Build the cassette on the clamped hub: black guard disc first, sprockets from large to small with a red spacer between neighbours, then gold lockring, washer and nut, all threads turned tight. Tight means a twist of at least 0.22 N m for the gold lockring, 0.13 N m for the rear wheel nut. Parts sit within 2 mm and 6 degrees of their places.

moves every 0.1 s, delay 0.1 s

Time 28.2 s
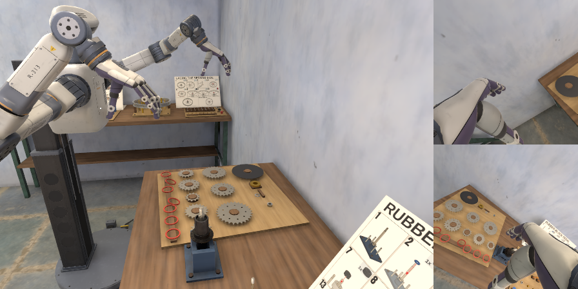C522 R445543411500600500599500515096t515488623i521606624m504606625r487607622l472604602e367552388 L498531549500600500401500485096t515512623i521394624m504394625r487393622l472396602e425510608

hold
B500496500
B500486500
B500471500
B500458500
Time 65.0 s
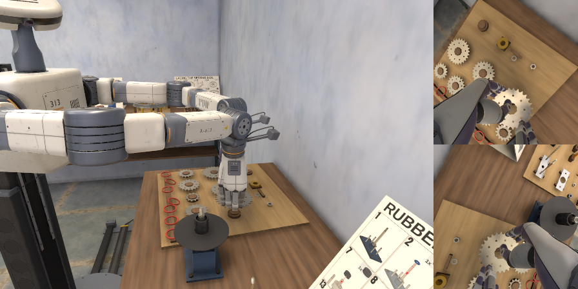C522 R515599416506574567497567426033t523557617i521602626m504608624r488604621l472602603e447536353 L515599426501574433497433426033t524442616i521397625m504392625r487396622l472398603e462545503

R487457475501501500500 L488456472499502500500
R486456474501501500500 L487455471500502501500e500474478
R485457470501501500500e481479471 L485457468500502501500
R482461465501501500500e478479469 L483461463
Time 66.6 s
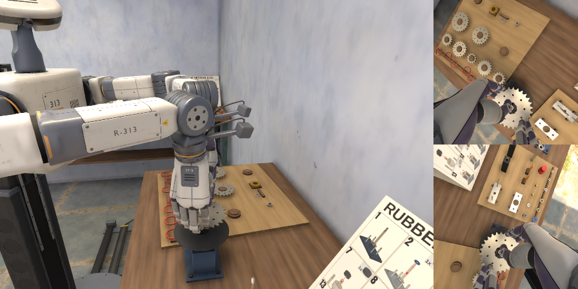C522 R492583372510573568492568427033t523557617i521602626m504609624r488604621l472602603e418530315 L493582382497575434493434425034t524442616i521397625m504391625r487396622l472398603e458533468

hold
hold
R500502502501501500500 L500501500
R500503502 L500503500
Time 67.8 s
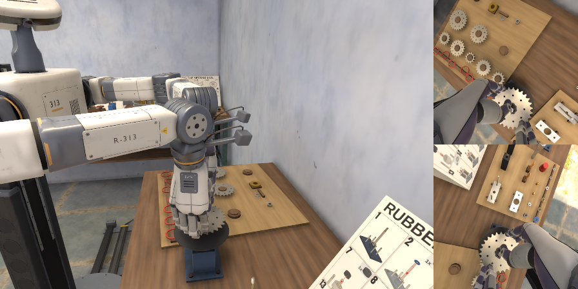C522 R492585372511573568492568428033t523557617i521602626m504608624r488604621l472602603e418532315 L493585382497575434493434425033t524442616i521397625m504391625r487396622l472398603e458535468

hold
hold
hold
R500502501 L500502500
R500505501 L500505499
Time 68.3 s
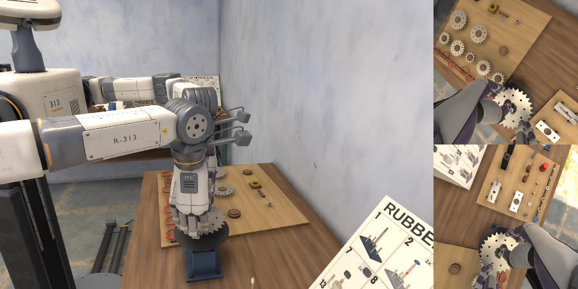C522 R492585372511573568492569428033t523557617i521602626m504608624r488604621l472602603e418532315 L493585382497575434493434425034t524442616i521397625m504391625r487396622l472398603e458535469

R500509501 L500509500
R500512502 L500511500
R500513502 L500512500
R500512501 L500512500
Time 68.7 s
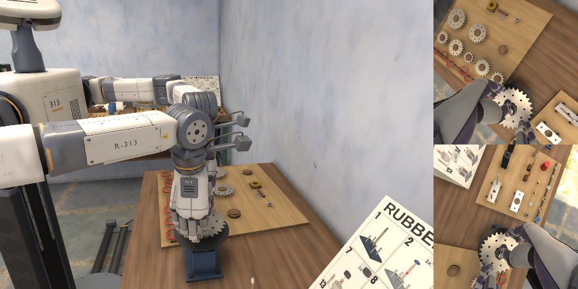C522 R492588372511573568492569428033t523557617i521602626m504608624r488604621l472602603e418533315 L493589382497575434492434425034t524442616i521397625m504391625r487396622l472398603e458537469

R500509501 L500509499
R500506501e501498501 L500506500
R500503499e500499500 L500503502
R499501497e499500499 L500501505
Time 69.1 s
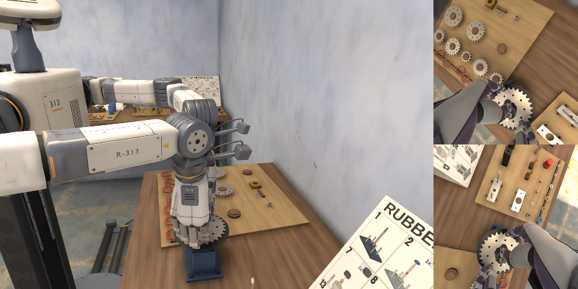C522 R492592372511573568492568428033t523557617i521602626m504608624r488604621l472602603e418534315 L493592382497575434492434425034t524442616i521397625m504391625r487396622l472398603e458539469

R499501493e498501498 L501499508
R499499491 L501498509m500503500
R499493491 L501493509
R499486494 L501485506
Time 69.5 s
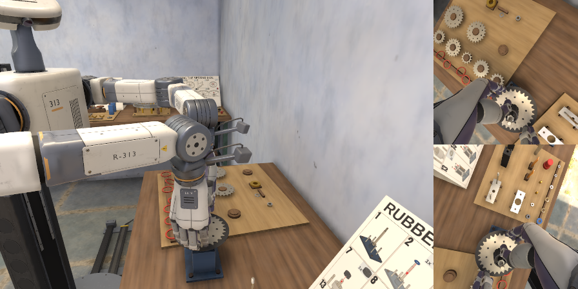C522 R492592370511572568492569428031t523557617i521602626m504603625r488604621l472602603e417534313 L493592385497575434493434425031t524442616i521397625m504397625r487396622l472398603e460538473

R500474496 L501474504e500485502
R500465497 L501466503e498478502
R500459498 L500460503
R499461499 L500460502500501501500
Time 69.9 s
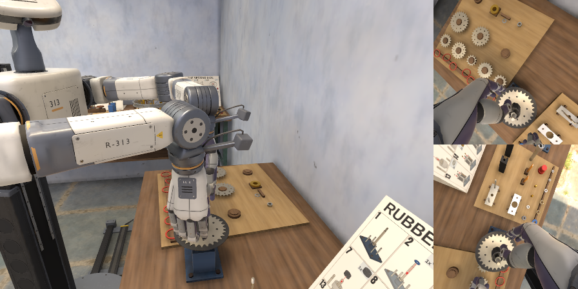C522 R492583368511572568492569428031t523557617i521602626m504603625r488604621l472602603e416531313 L494583386497575434493434425031t524442616i521397625m504397625r487396622l472398603e459533473

R500474500 L500474501
L500489500
hold
hold
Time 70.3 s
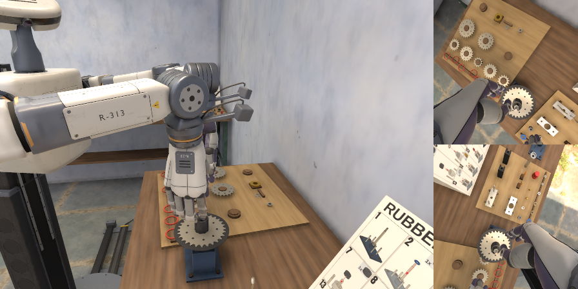C522 R491573368511573568492569428031t523557617i521602626m504603625r488604621l472602603e416527314 L493572387496575434493434425031t524442616i521397625m504397625r487396622l472398603e459528473

hold
Lt500502501m500501500l500501501
Lt498515507i498499499m500515499r500508501l500502501
Lt495540511i496498499m500540487r501538495l502519506
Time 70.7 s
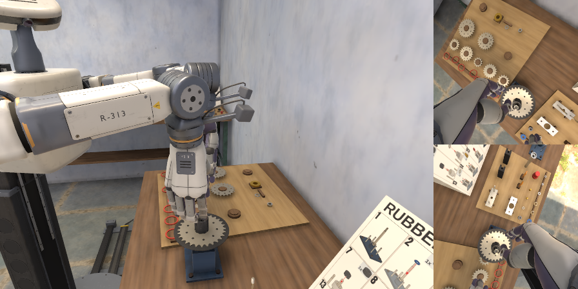C522 R492573368511572568492569428031t523557617i521602626m504603625r488604621l472602603e416527314 L493572387495575434493434425031t524443616i521397625m504397625r487396622l472398603e459528473

Lt494554508i495497498m501554464r502558473l506550497
Lt494555500i496496498m502543453r503553448l507561471
Lt496537496m502521463r503528453l504542453
Ll502515461
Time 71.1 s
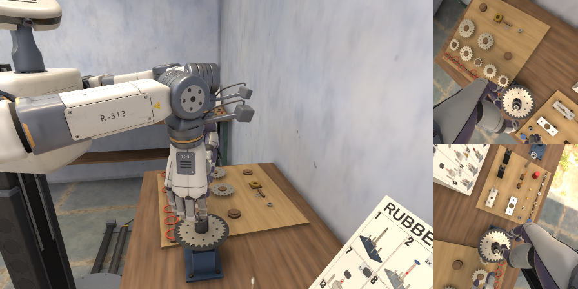C522 R492573368511572568492569428031t523557617i521602626m504603625r488604621l472602603e416527314 L494572387495575434493434425054t518493627i516398625m505451593r489454597l476446601e459528473

Lm500501494l500500481
Lm500500498r500499495l501499494
hold
hold
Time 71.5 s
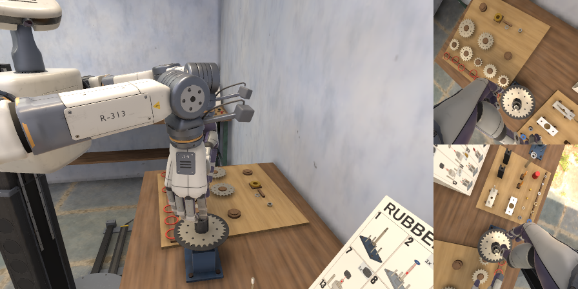C522 R492573368511572568492569428031t523557617i521602626m504603625r488604621l472602603e416527314 L494572387495575434493434425070t515512623i516398625m506457575r490460569l478461562e459528473

Lr500500499l500500499
hold
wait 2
R496500494500501500500 L492500502504506496500t500494501i500503500
R491500487500502500500 L483500505507512492500t500484501i500512501
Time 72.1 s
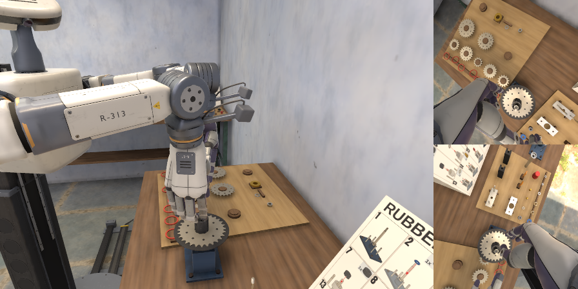C522 R492573368511572568492569428031t523557617i521602626m504603625r488604621l472602603e416527314 L493573387495575434492434425070t515512623i516398625m506456574r490460566l479461560e459528473

R484499479500503500500 L472500510509515490500t500483498
R479499473500503500500e475501484 L465503513510515490500t500486494
R476499469500503500500e470502482 L461513514510515490500t500488487i500506491
R475500466500503500500e468506482 L462525513510516490500t500489485i499508486
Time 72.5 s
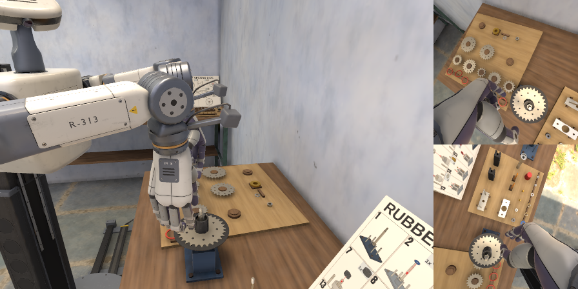C522 R485573359514572568489569428031t523557617i521602626m504603625r488604621l472602603e409528309 L482574391494583445468446422045t516493620i516410626m506456574r490460566l479461560e459524477

R474501463500503500500e464507482 L471537511510516490500t499495491i500510483
R474501463500503501500 L480546507510516491500t499497496i500505494e504523498
R473500463500503501500 L489551503510515491500t501490496i501507502m500500498r500500498l500500498e505540494
R474500464500503500500 L493553500510515491500t500499500i500500499m500500499r499500500l501500500e504554492
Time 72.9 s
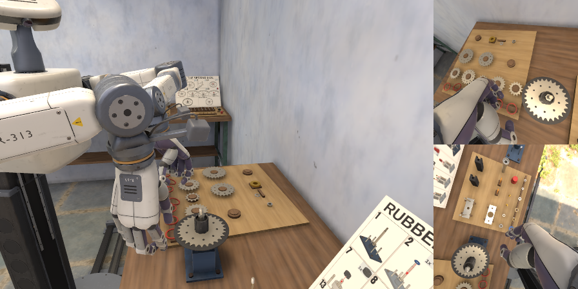C522 R474573345516572567486569429031t523557617i521602626m504603625r488604621l472602603e395531302 L471589396496590457445462426031t515485609i515421611m506456574r490460566l479461560e460527480

R474500463500503500500e478507494 L496553500510515490500t500493500i501509495m500500498r500500499l500500499e500556491
R474500465500503500500e467511492 L496551500510515490500t500504500i500498494m500500501r500500501l500500501e497554493
R476500467500503500500 L494547500510516490500t501497498i500500501m500500501e495547494
R479501472500503500500 L493540500509516490500t501504499i500495499e493542494
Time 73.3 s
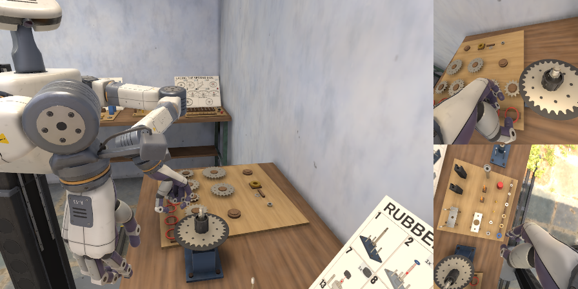C522 R464573331519572566483569430031t523557617i521602626m504603625r488604621l472602603e381534299 L470610397501596470426480436024t516480608i516426608m506456573r490460565l478461559e460548476

R484499479 L494531500509515489500i500498499e493534497
R489500485 L496523501509514490500e493528497
R494500492 L497512501506509494500e495517498
L499505500
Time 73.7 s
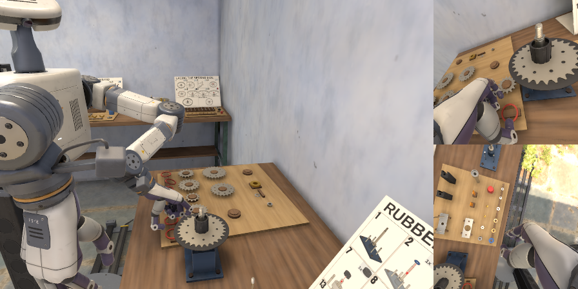C522 R458573323521572566481569430031t523557617i521602626m504603625r488604621l472602603e372537297 L468622397509598481413498451029t516483607i516423608m506456574r490460566l478461559e458562474

L500500500500501499500
L500500500
L500500500500500500500
L500503500
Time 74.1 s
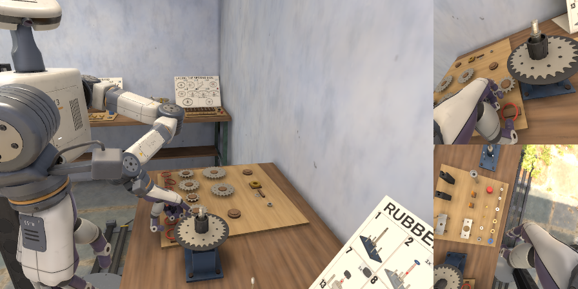C522 R457573323521572566481569430031t523557617i521602626m504603625r488604621l472602603e371537297 L468622397510598482412500453029t517483607i516422608m506456574r490460566l478461559e457564475

L500510500e496515501
L500514500e493523502
L500516500e493523502
L500513500e494517502
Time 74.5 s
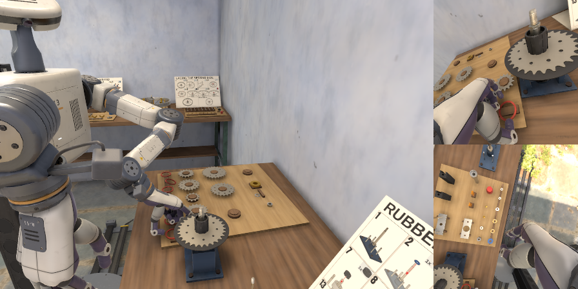C522 R457573323521572566481569430031t523557617i521602626m504603625r488604621l472602603e372538297 L468626397509598482412500453029t517483607i516422608m506456574r490460566l478461559e456569475

L500509500e495513502
L500504500e497508503
L500502500500500499500
L500501500
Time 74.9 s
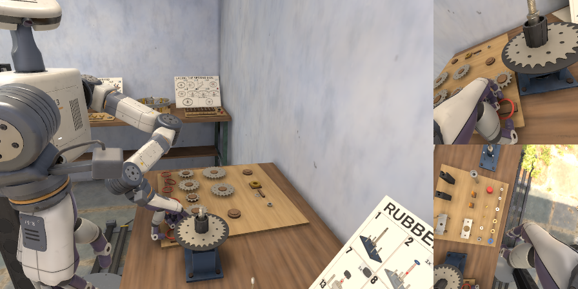C522 R457573323521572566481569430031t523557617i521602626m504603625r488604621l472602603e372537297 L468629397509598482412500453029t517483607i516422608m506456574r490460566l478461559e454574475

hold
hold
Lt500494499i500505500
hold
hold
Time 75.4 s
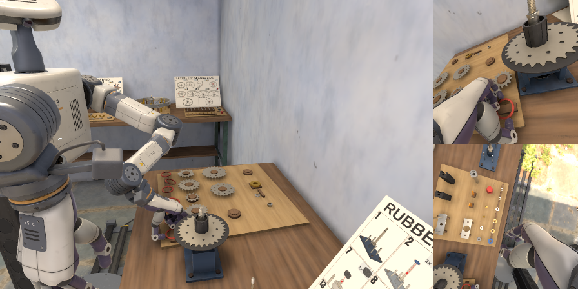C522 R457573323521572566481569430031t523557617i521602626m504603625r488604621l472602603e372538297 L468629397510598482412500453026t516481607i516425608m506456574r490460566l478461559e454575475

Lt500500499i500501500
Lt500499500i500502499m500500497r500500497l501500498
hold
Lt500497500i500503499m500500497r500500497l501500497
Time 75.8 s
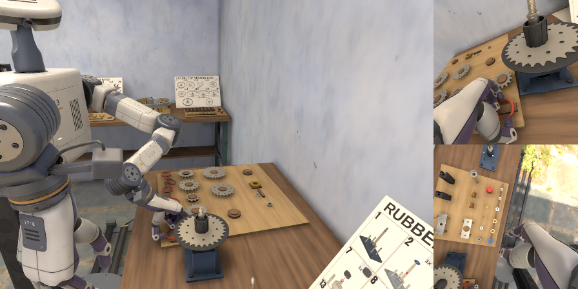C522 R457573323521572566481569430031t523557617i521602626m504603625r488604621l472602603e372538297 L468629397510598482412500453024t516480606i516426608m506456573r490460564l479461559e454575475

L500499500m500500497r500500497l500500497e498505502
L500497500t500497499i500503499m500500497r500500497e497508502
L500495500t500497499m500500497l500499498e497508502
L501490500m500500497r500499498e499503501
